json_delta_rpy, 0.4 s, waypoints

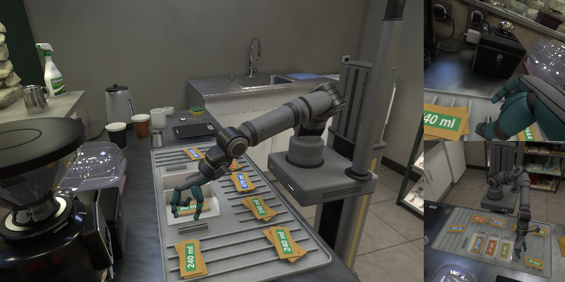R 583 301 75, 17 36 -92, 90 -44 -1, 25, tips 13 14 104, 13 65 105, 5 36 62. Base. Camera 632 835 509, -20 -89 -40, -97 24 -3

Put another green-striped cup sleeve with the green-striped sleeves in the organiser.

{"arm": {"position": {"x": 7.3, "y": 78.4, "z": -37.2}, "rotation": {"roll": 0.5, "pitch": -0.3, "yaw": 19.1}, "thumb": {"thumb_x": 0.1, "thumb_y": -0.3, "thumb_z": 0.0}, "index": {"index_x": 0.0, "index_y": 0.2, "index_z": 0.0}, "middle": {"middle_x": 0.0, "middle_y": 0.1, "middle_z": 0.0}}}
